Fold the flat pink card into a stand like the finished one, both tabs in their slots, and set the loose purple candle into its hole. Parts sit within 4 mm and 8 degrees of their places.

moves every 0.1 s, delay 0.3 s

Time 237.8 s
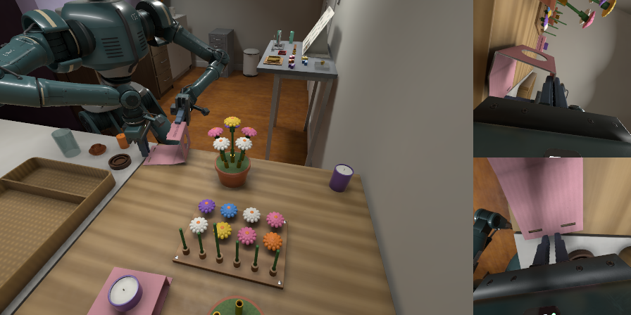C540 R420627409501600500503500400011e361548369 L449604418500501400502400499002e480585539

hold
hold
L500501499
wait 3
L495502498500501491500
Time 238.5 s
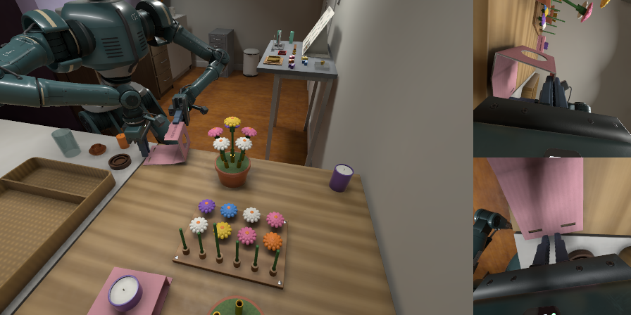C540 R420627409501600500503500400011e361548369 L449604418500501400499400499002e480585538

L490504498500501483500
L488505498500501480500
L489506499500501481500
L489506499500500481500e501496490
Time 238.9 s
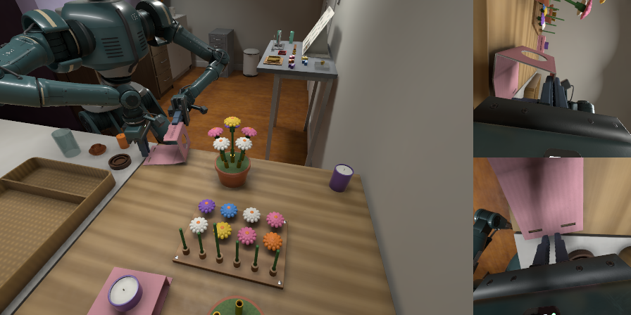C540 R420627409501600500503500400011e361548369 L446605418500501400483401499002e480585537

L489507499500500480500
L490507498500500480500
L491508498500500481500
L491508498500500481500
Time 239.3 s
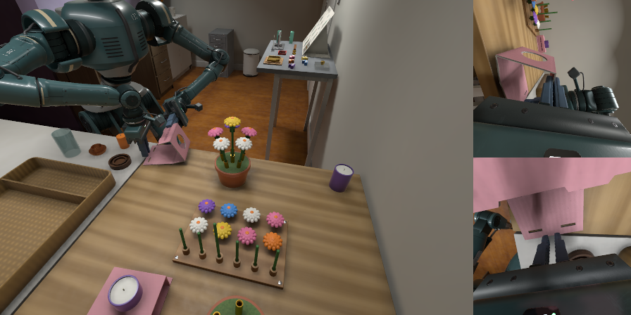C540 R420627409501600500503500400011e361548369 L442608418500501400459409500002e480583533

L492509499500500481500
L492510499500500480500
L493510498500500480500e499499489
R500506500 L494510498500500481500
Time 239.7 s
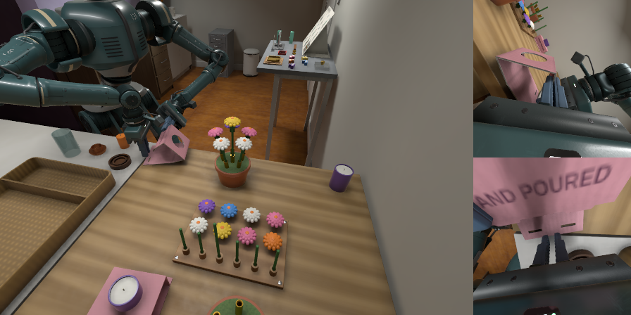C540 R420627409501600500503500400011e361548369 L438611418499501400436423500002e479584529

L494510498500500481500
L495510499500500481500
L495509499500500481500
L495509498500500481500
